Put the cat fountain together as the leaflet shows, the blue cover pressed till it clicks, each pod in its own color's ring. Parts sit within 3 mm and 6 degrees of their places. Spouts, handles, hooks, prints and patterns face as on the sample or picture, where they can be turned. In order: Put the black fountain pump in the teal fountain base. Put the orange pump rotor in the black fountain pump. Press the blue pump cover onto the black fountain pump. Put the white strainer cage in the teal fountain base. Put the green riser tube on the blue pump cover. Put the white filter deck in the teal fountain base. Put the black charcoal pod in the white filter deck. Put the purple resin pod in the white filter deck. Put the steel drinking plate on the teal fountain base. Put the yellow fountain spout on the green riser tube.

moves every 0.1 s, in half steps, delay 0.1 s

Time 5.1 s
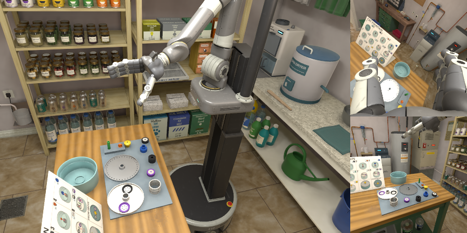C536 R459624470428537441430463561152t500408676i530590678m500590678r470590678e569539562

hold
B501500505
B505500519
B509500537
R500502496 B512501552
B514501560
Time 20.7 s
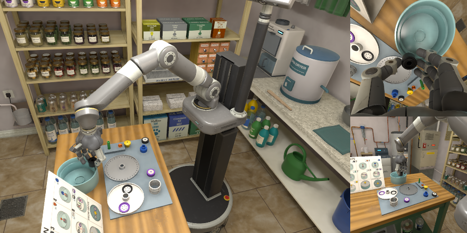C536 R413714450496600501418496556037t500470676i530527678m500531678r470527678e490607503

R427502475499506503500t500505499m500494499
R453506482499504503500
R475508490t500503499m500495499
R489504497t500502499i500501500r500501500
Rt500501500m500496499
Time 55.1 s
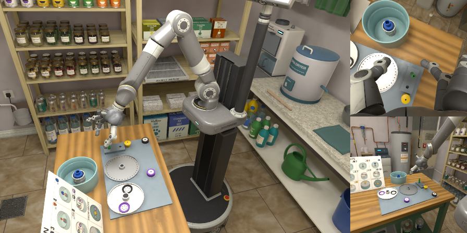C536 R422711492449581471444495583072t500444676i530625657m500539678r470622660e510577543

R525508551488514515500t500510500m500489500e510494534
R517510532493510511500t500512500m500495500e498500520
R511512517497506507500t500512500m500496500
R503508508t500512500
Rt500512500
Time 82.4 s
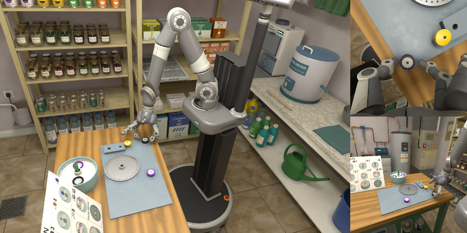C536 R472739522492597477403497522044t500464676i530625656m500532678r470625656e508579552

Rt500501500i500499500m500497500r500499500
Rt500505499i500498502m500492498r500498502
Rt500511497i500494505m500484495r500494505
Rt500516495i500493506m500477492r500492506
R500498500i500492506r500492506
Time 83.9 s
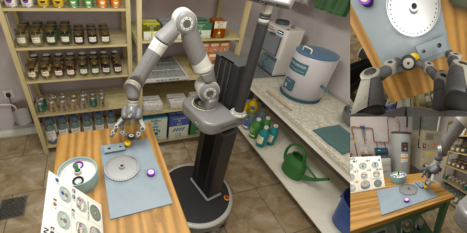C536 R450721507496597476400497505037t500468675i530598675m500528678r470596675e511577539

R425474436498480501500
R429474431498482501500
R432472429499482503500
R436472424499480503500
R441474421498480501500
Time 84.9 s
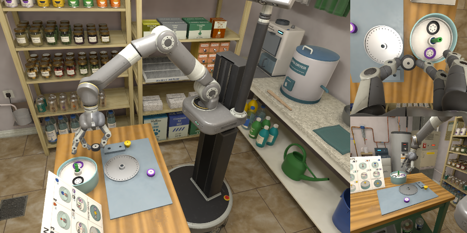C536 R415705465506597476406497467037t500469675i530594676m500528678r470595676e489597521

R463482407498482501500
R465492406499482503500
R469518416499484503500
R474542429498486501500
R483556454498490501500
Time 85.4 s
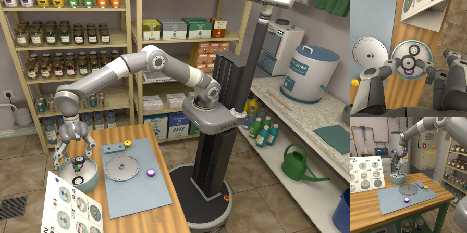C536 R406705440510597477412498452037t500469675i530594676m500528678r470595676e479618506

R490558476
R495542492
R499524498498500501500
R498510501
hold
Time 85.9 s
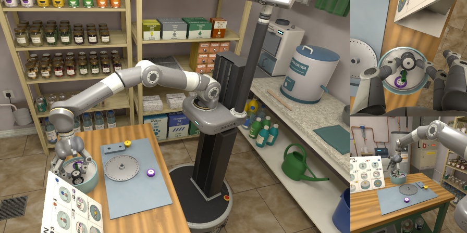C536 R404717435510597477414497449037t500469675i530594676m500528678r470595676e477626504

hold
hold
hold
R501508502
R503516501
R503524501
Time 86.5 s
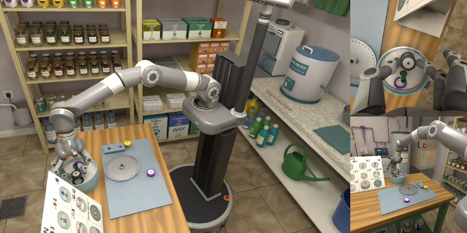C536 R404718435510597477414497449037t500469675i530594676m500528678r470595676e477626504

R500526500
R500526500
R500522500
R501514502
R500506500t500511497m500483495
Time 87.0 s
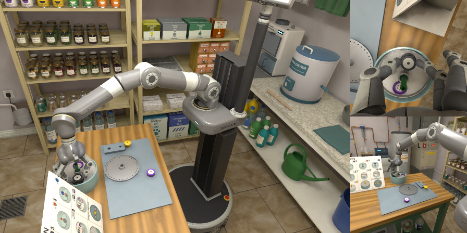C536 R404725435510597477414497449037t500469675i530594676m500528678r470595676e476628504

R500504500t500504499m500494498
Rt500499500m500501500
R497500499t500498500m500502500
Rt500497500m500502500
R500500500
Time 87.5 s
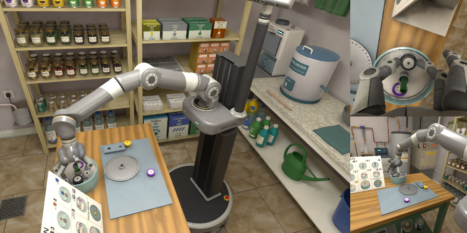C536 R404726435510597477414497449041t500467676i530594676m500531678r470595676e475629503

Rt500498500i500504498m500502500r500504498
Rt500499500i500511495r500511495
Ri500515492r500515492
R500498500i500516491r500516490
R500488500t500499500i500515490r500516489
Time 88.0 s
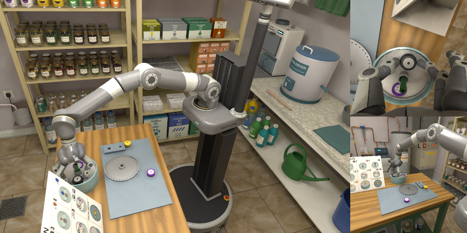C536 R404726435510597477414497449045t500465676i530606670m500533678r470607670e476629503

R501476502i500512492r500513491
R512460504500498500500i500510492r500509493
R527452509499496498500i500507494r500505496
R554460518496494498500i500505496r500503497
R578474527495490496500t500496500m500504500
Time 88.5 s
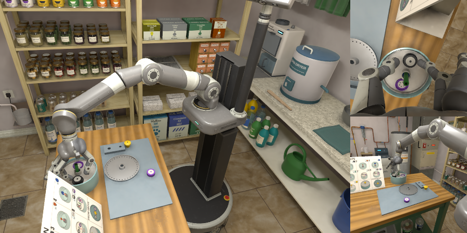C536 R408717437511597476415496447046t500464676i530622658m500533678r470623658e480617507

R596486532495488496500t500492500m500509500r500501499
R599496534495486496500
R601502533496486493500
R601506533495488492500e527450542
R601510533495486492500e525456543
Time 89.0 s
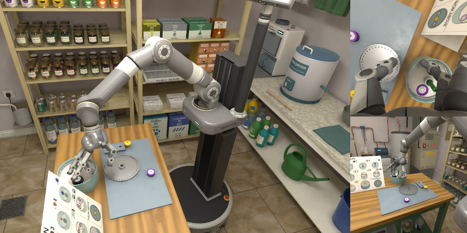C536 R435715445517595473422496438061t500457676i530625657m500541678r470625657e490597519

R601512536496486493500
R601514533496486493500
R601514533496486493500
R599514534495488492500
R597516534495488492500
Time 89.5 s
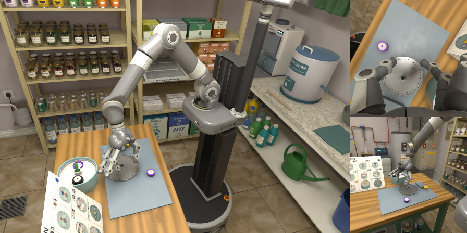C536 R464718455525592471430496428062t500457676i530625657m500542678r470625657e498587528

R586518529496488493500
R571520524499490494500
R548518517500494496500
R527514509498496497500
R511510503
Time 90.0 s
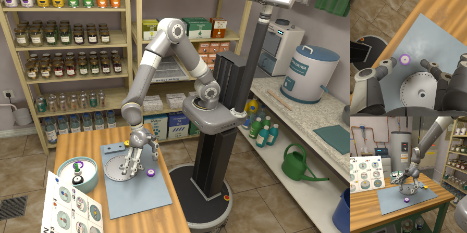C536 R483723461532590470436497423062t500457676i530625657m500542678r470625657e500585532

R503504501
hold
hold
R498508501
R500518500
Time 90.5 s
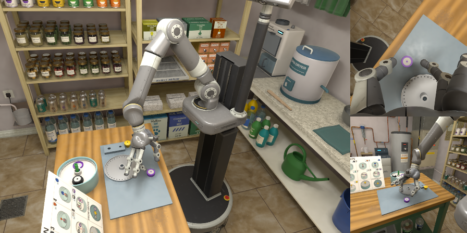C536 R484725462533590470437497423062t500457676i530625657m500542678r470625657e499586532

R500534500
R500548500
R500550500
R500542500t500504500m500496500
R500528500t500512500m500488500
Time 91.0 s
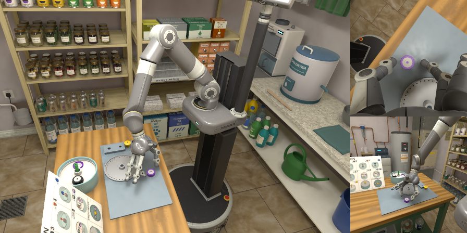C536 R484736461533589470437497423061t500457676i530625657m500541678r470625657e491592529

R500518500501500502500
R500510500t500507500m500493500
R500504500t500504499i500499501m500494499r500498501
Rt500509498i500495504m500487497r500493506
Rt500514496i500493506m500479493r500493506
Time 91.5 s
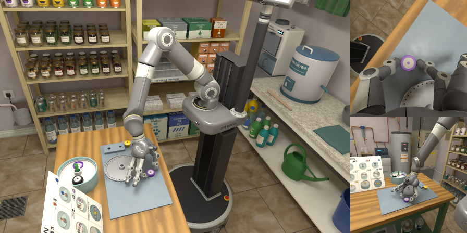C536 R484739461533590470437498423039t500467675i530623658m500529677r470622659e490594528

Rt500515496i500493506m500480493r500492506
Rt500515496i500492506m500480494r500492506
Rt500515496i500492506r500492506
R500490500i500492506r500492505
R498478501t500512497i500492505m500483495r500492505
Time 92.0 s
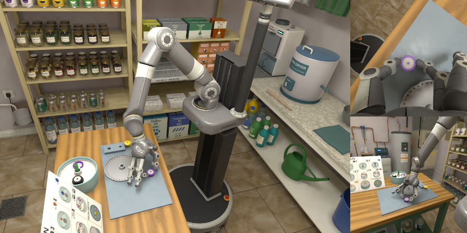C536 R484738461533590470437497423037t500468675i530612667m500528677r470610668e490593528

R495456503t500507498i500492505m500490497r500492505
R484438505500502500500t500506499i500496503m500492498r500492505
R464430513500506500500i500495503m500490498r500492504
R444432521499510498500t500508498i500497502m500487496r500494503
R425448528499512498500t500510498i500500499m500485496r500496502
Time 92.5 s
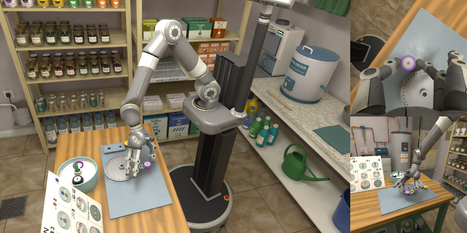C536 R476722464531590469433497425038t500468675i530603673m500529678r470598675e499585534

R413468531502514499500t500511497i500500499m500483495r500496502
R408480530502516499500t500510498i500499500m500486496
R405484526499516498500t500506499i500494503m500491498r500497501
R404486520500516500500i500493503
R401486512500518500500
